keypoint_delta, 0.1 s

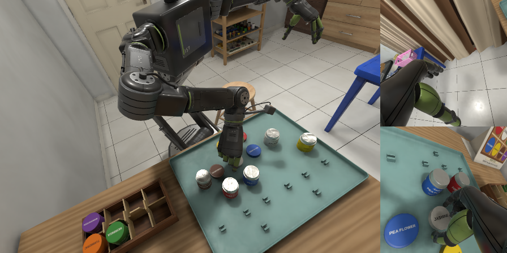R 69 551 329, 0 100 1, -27 1 -96, 38, tips 15 10 124, 15 84 125, 6 43 74, -10 40 66, -21 39 60. L 403 361 764, 0 100 0, -78 0 63, 96, tips 15 12 123, 21 -106 124, 4 -106 125, -13 -107 122, -28 -104 102. Base. Camera 570, -12 73 68, 99 17 0

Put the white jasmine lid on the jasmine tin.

R500500500500500495502500505t500506500i500495500m500500500r500500500l500500499 L500500500500500500500500500
